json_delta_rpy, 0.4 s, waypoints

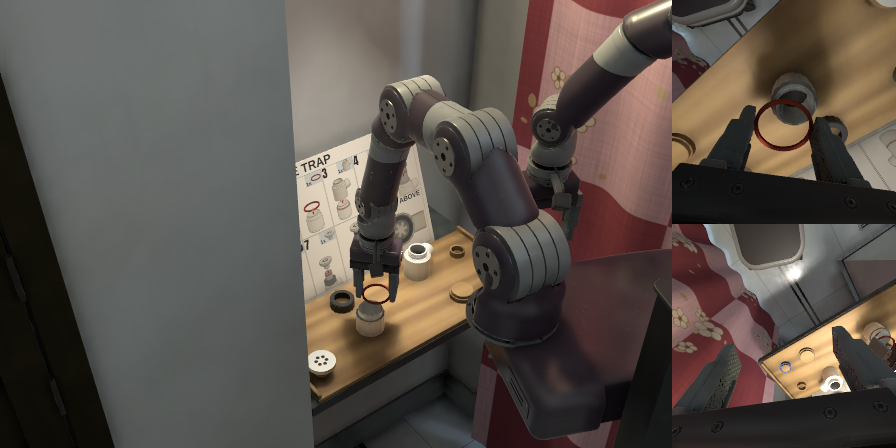R 283 49 332, 0 0 -100, 0 100 0, 94. L 452 287 105, 1 -1 -100, 42 91 0, 57. Base. Camera -700 585 1182, 78 -15 -61, -21 -98 -2

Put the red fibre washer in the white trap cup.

{"right": {"position": {"x": 0.6, "y": -0.1, "z": -0.2}}, "left": {"position": {"x": -3.2, "y": 13.7, "z": -13.2}, "rotation": {"roll": 0.4, "pitch": 0.2, "yaw": 0.0}, "grip": 0.52}, "base": {"forward": 0.0, "left": 0.1, "turn_left": 0.0}}
